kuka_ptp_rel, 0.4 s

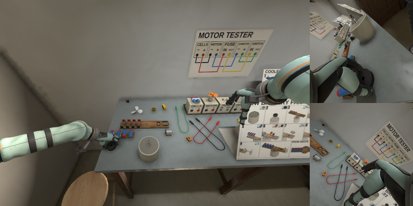R joints 60 77 -26 127 108 -113 95, 451 -254 1117, 0 0 -100, 100 1 0, 81, tips 13 -10 103, 18 89 104, 3 90 105. L joints 43 77 -60 105 107 -40 -25, 440 276 832, 0 1 -100, -50 87 0, 45, tips 13 -11 104, 18 -68 105, 3 -68 105. Torso joints 260. Base. Camera 139 7 1397, 77 7 -64, 8 -100 -1

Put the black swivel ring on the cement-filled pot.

L: PTP_REL {A1 2.18, A2 3.07, A3 1.03, A4 3.41, A5 1.71, A6 -2.28, A7 3.24}
L: GRIP(30.0)
